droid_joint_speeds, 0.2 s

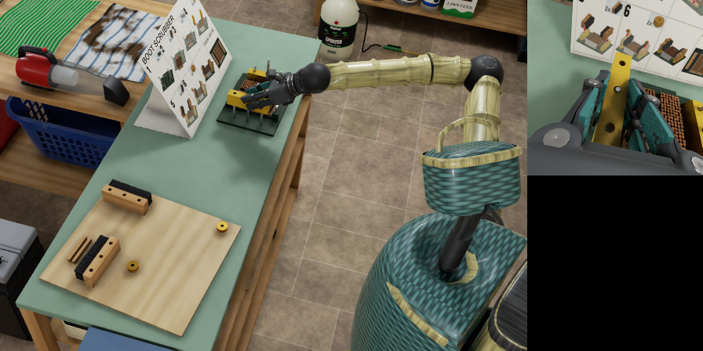R joints 114 65 70 115 68 41 40, 825 -279 112, 74 30 -60, 38 -93 0, 26. Torso joints 490. Camera -99 867 1417, 40 -53 -75, -76 -65 5

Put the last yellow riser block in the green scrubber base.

[-0.11, 0.01, -0.06, 0.02, -0.20, -0.11, 0.12, 0.82, 0.000]
